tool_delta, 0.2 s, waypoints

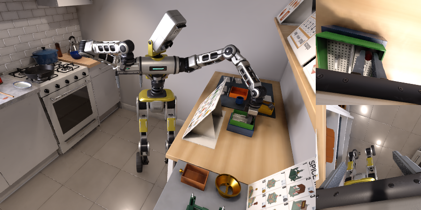R -152 447 914, 0 100 0, -100 0 -7, 110. L 550 677 876, 1 100 0, -46 0 -89, 17. Base. Camera 1632, 0 53 85, 100 0 0

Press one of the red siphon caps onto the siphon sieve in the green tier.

R501499500500500500500 L500500508500500500483
